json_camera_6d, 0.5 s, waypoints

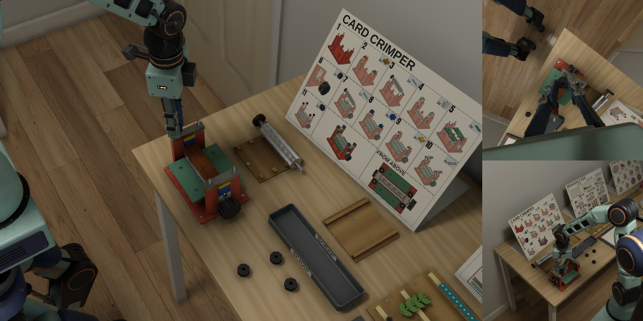R -136 -78 1254, 1 62 79, 17 -78 61, 24. Base. Camera 1104, 1 -62 -78
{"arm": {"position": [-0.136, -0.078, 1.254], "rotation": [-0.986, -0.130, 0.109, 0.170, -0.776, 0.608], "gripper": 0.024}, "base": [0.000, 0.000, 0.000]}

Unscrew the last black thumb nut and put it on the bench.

{"arm": {"position": [-0.075, 0.000, 1.193], "rotation": [-0.576, -0.638, 0.512, 0.818, -0.455, 0.353], "gripper": 0.000}, "base": [0.000, 0.000, 0.000]}
